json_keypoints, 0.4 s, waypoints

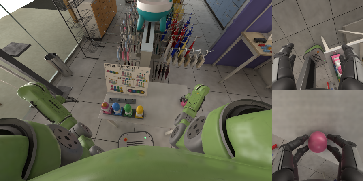R 389 -504 28, 0 0 -100, 94 35 0, 50, tips 19 -32 147, 18 34 147, -18 34 147, -18 -33 147. L 354 471 216, 0 0 -100, 83 -56 0, 126, tips 18 74 147, 18 -74 147, -18 -74 147, -18 74 147. Base. Camera 99 -6 849, 50 -4 -87, -8 -100 0
{"right": {"points": [389.8, -504.7, 148.2, 356.5, -516.6, 28.4, 422.0, -492.0, 28.1], "thumb": [18.7, -32.4, 146.9], "index": [18.4, 33.6, 146.8], "middle": [-18.4, 34.1, 147.0], "ring": [-18.4, -33.4, 146.7]}, "left": {"points": [353.6, 470.2, 336.2, 414.5, 429.3, 216.3, 293.8, 511.7, 216.0], "thumb": [18.4, 74.0, 146.6], "index": [18.4, -74.1, 146.5], "middle": [-18.4, -74.1, 146.5], "ring": [-18.4, 74.1, 146.5]}, "base": [0.0, 0.0, 0.000]}

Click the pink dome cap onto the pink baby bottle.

{"right": {"points": [389.2, -504.5, 140.5, 366.9, -512.8, 20.6, 411.4, -496.2, 20.5], "thumb": [18.7, -28.3, 146.9], "index": [18.4, 25.9, 146.7], "middle": [-18.4, 30.5, 147.0], "ring": [-18.4, -25.7, 146.7]}, "left": {"points": [353.4, 470.3, 336.2, 414.3, 429.2, 216.4, 293.7, 511.7, 216.0]}}
